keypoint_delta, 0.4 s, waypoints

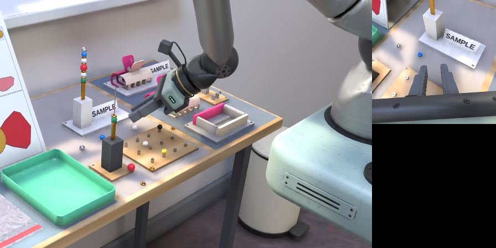R -45 588 1113, -74 67 6, 9 0 100, 22. Camera 647, 5 48 88, 99 -11 0

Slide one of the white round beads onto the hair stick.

R499513524499501506502500506
